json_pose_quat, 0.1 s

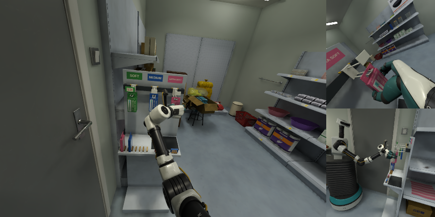R 663 -524 316, 82 -50 -27, -52 -85 1, 50, tips 15 14 124, 24 78 125, 7 78 125, -10 42 56, -22 42 51. Base. Head -35 16. Camera 159 -57 602, 73 -54 -41, -56 -82 10
{"arm": {"position": [0.663, -0.524, 0.316], "rotation": [0.165, 0.769, -0.214, 0.579], "gripper": 0.050, "thumb": [0.015, 0.014, 0.124], "index": [0.024, 0.078, 0.125], "middle": [0.007, 0.078, 0.125], "ring": [-0.010, 0.042, 0.056], "little": [-0.022, 0.042, 0.051]}, "base": [0.000, 0.000, 0.000], "head": [-0.603, 0.279]}

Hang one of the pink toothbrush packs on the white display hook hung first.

{"arm": {"position": [0.685, -0.536, 0.316], "rotation": [0.165, 0.769, -0.214, 0.580], "gripper": 0.035, "thumb": [0.016, 0.028, 0.123], "index": [0.024, 0.072, 0.125], "middle": [0.007, 0.072, 0.123], "ring": [-0.011, 0.042, 0.056]}, "head": [-0.601, 0.279]}
